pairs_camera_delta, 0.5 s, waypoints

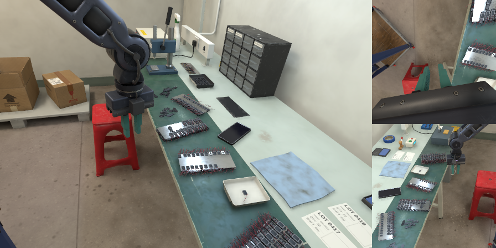R -150 18 620, -9 82 57, 79 -28 54, 22. Camera 1305, 9 -82 -57

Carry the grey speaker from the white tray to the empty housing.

position x=+192 y=+95 z=+11 rotation rx=-1.7 ry=+17.8 rz=+12.2
